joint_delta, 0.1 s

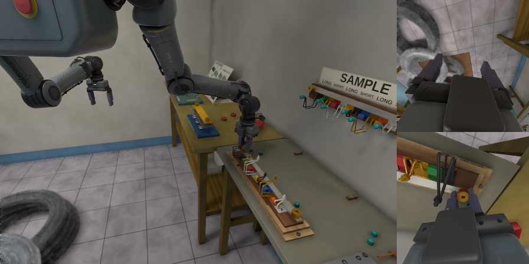R joints 35 -2 70 65 71 -54 88, 359 -531 874, 0 0 -100, 65 76 0, 27. L joints 14 -4 7 89 -24 -104 17, 505 238 1001, 0 0 -100, 0 -100 0, 94. Torso joints 637. Base. Camera -493 -440 1387, 88 13 -46, 15 -99 0

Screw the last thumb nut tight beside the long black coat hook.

R537496562501494552652473 L500500501500500499499500 B500500500
